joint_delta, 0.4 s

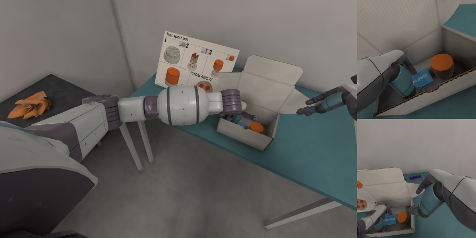R joints 52 51 -41 123 40 -71 87, 676 -154 263, 19 54 -82, 94 -35 -1, 27, tips 21 26 153, 22 91 155, 8 54 93. L joints 59 34 -67 102 25 -71 65, 701 42 25, 0 -9 -100, -100 1 0, 31, tips 22 -23 153, 22 -92 155, 9 -56 79. Torso joints 549. Base. Head 29 50. Camera 122 37 673, 56 31 -77, 48 -88 0

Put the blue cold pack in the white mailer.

R489505522448531573468492t500505500i501494500m500500500 L500499499499499499500486t500498500i500502499m500500500 B500500500
